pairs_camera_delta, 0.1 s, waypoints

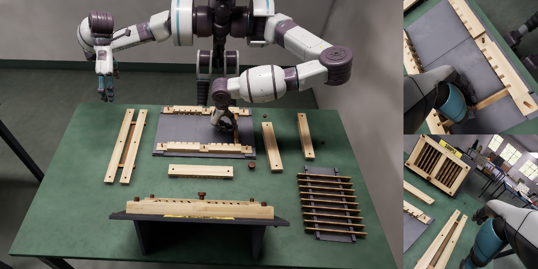R -375 -202 1188, 0 65 76, -3 76 -65, 119, tips 21 -14 152, 30 130 154, 6 130 155. L 147 -39 1360, 68 48 55, 73 -44 -52, 7, tips 21 -43 153, 34 -70 155, 9 -71 154. Base. Camera 1055, 0 -65 -76

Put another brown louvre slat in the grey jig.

R: position x=+0 y=+0 z=+0 rotation rx=+0.1 ry=+0.2 rz=-0.2 thumb thumb_x=+0 thumb_y=+0 thumb_z=+0 index index_x=+0 index_y=+0 index_z=+0 middle middle_x=+0 middle_y=+0 middle_z=+0 | L: position x=+0 y=+0 z=+0 grip=+2 thumb thumb_x=+0 thumb_y=+0 thumb_z=+0 index index_x=+0 index_y=-3 index_z=+0 middle middle_x=+0 middle_y=+0 middle_z=+0 | base forward=+0 left=+0 turn_left=+0.0
